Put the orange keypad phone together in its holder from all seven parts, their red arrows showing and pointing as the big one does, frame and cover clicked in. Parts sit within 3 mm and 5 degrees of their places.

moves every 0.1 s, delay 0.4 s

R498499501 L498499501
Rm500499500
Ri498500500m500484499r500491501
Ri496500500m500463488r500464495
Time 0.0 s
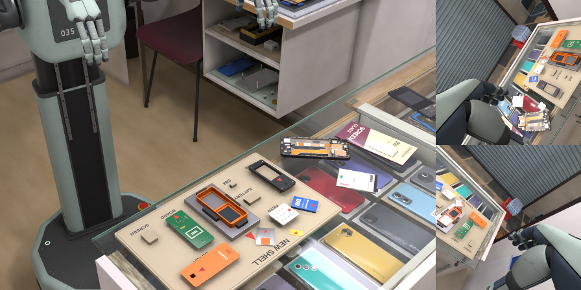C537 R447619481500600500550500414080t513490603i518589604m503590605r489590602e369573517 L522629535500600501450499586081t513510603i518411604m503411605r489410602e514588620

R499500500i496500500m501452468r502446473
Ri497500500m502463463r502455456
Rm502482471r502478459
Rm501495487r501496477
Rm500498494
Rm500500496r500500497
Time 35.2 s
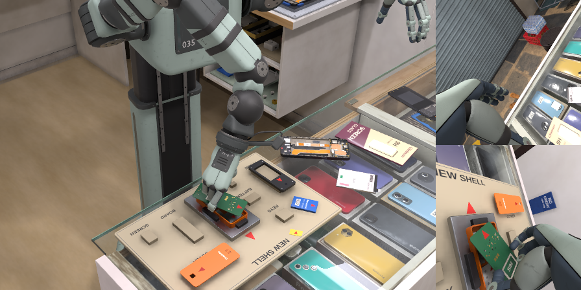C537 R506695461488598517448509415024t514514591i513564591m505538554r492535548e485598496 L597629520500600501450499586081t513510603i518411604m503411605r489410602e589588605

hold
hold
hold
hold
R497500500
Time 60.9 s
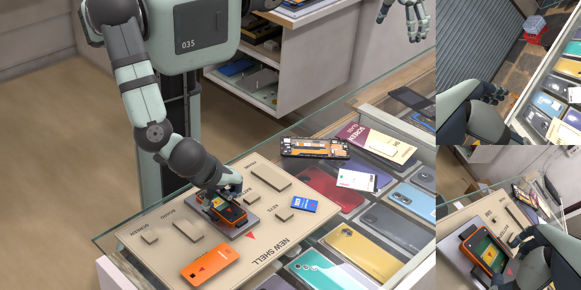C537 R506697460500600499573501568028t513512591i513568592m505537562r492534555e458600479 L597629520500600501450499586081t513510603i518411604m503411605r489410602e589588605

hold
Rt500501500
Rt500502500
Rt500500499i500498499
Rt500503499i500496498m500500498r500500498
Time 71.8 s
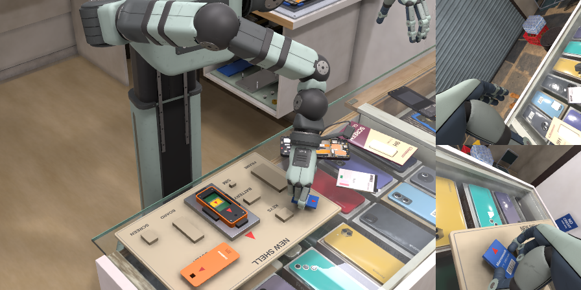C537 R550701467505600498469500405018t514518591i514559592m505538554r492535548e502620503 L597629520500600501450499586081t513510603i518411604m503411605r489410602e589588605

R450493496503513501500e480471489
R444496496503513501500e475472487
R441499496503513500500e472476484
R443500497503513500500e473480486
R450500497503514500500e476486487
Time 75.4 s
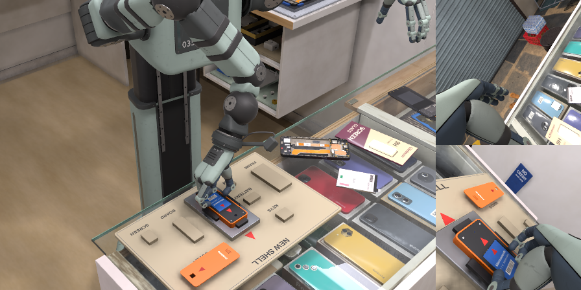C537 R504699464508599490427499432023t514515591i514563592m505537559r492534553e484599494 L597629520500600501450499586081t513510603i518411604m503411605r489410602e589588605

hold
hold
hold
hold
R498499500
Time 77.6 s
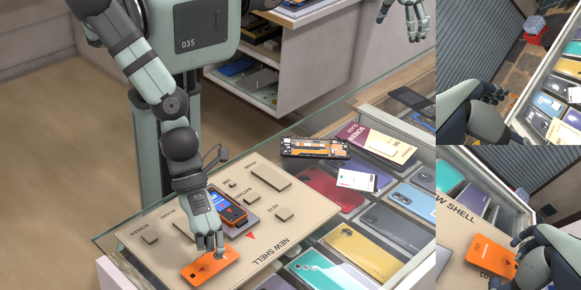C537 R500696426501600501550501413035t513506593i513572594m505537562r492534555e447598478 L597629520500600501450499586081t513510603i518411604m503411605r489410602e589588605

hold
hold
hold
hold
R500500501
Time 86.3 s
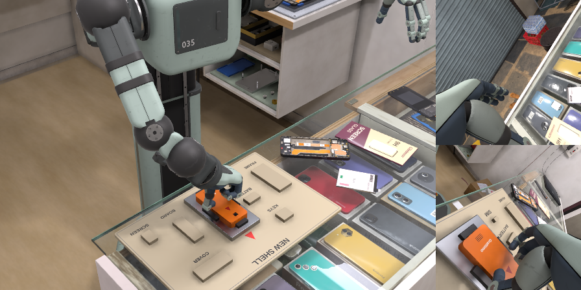C537 R506697460500600499574501568021t513516591i513563591m505537562r492534555e454600478 L597629520500600501450499586081t513510603i518411604m503411605r489410602e589588605

Rt500501499i500497499m500500499r500500499
Rt501500500i500499500m500500499r500500499
Rt500499500
Rt500501500i500501500m500500501
Ri500501500m500500501
Rr500500501
Rt500501500
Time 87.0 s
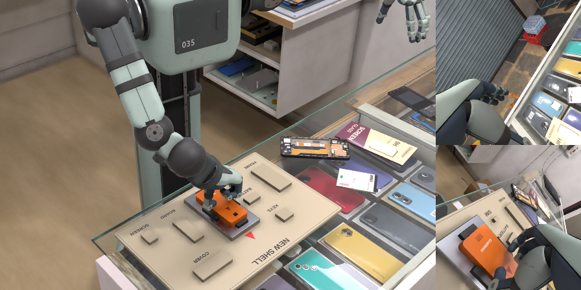C537 R506697460500600499574501568016t514519590i514559591m505536563r492534555e454600478 L597629520500600501450499586081t513510603i518411604m503411605r489410602e589588605

R499500501
R498503501499500500500
R497506502e499504498
R497507502e499506497
R498508502e501507497
R499508501e502507497
R499510501
R498512500t500500501i499501502
R498513500
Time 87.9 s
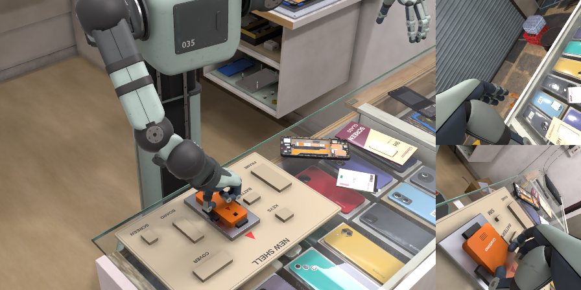C537 R506699460500600498573501568015t514520590i514559591m505536563r492534556e454602477 L597629520500600501450499586081t513510603i518411604m503411605r489410602e589588605

hold
Rt500503500i500498501m500500498r500500498
R498508500t501506499i501495500m500500497
R498503500t501508499i501493499r500500497
R497497500m500500497
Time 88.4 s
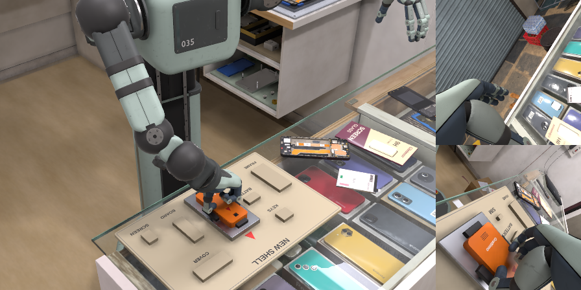C537 R506700460501600497573501568015t514520589i514559589m505536563r492534556e454603477 L596629520500600501450499586081t513510603i518411604m503411605r489410602e589588605

R497492500t500503501i500496501m500500497r500500498
R498487501t500499501i500501501r500500498
R498485502t499493502i499506503m500500502r500500503
R499479502t499489502i498510502m500500505
R500472501t499488502i498511502
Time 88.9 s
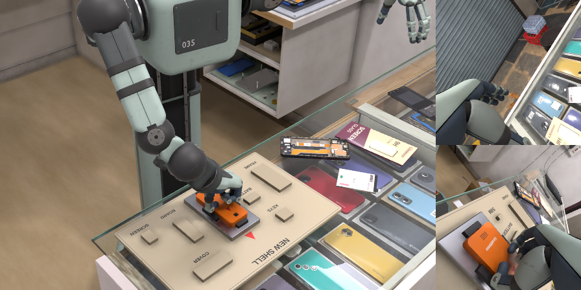C537 R506700460500600498574502568005t515527588i515553588m505537559r492534553e454601477 L597629519500600501450499586081t513510603i518411604m503411605r489410602e589588605

R500468500t497488501i498512500
R499468501500499500500t499488503i499511503
R499472501t499488507i499511507
R499478501t501488510i500511511
R499488500t501489511i500509511
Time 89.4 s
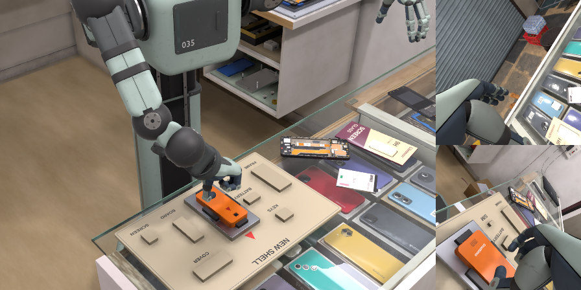C537 R506689460500600498574502568021t514516591i513563592m505536562r492534555e451594481 L597629520500600501450499586081t513510603i518411604m503411605r489410602e589588605

Rt501490507i501508507
R499499500t501490502i500508502
Rt499493499i500506499
Rt499496499
hold
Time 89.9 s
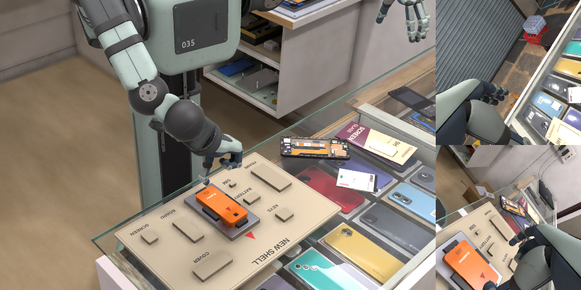C537 R506678460500600498573502568048t513498603i512581604m505537562r492534556e448590484 L597629520500600501450499586081t513510603i518411604m503411605r489410602e589588605

hold
R499500501
hold
hold
hold
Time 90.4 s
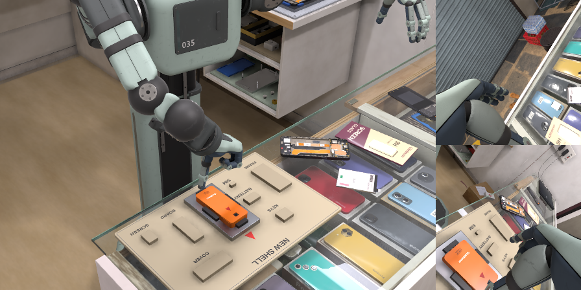C537 R506678460500600498573502568060t512490603i512588604m505537562r492534556e448590484 L597629520500600501450499586081t513510603i518411604m503411605r489410602e589588605

hold
hold
hold
hold
hold
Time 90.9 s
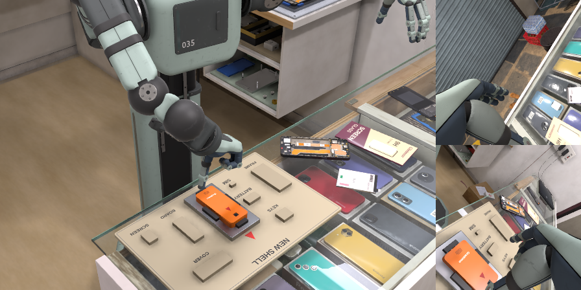C537 R506678460500600498573502568060t512489603i512589604m505537562r492534556e448590484 L597629520500600501450499586081t513510603i518411604m503411605r489410602e589588605

hold
hold
hold
hold
hold
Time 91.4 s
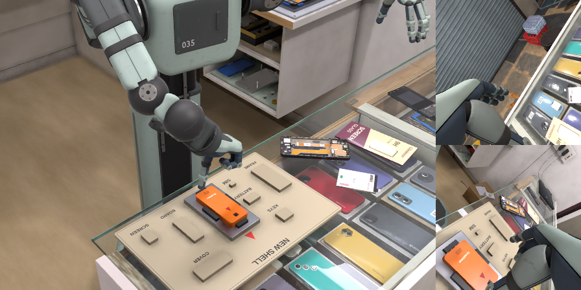C537 R506678460500600498573502568060t512489603i512589604m505537562r492534556e448590484 L597629520500600501450499586081t513510603i518411604m503411605r489410602e589588605

done
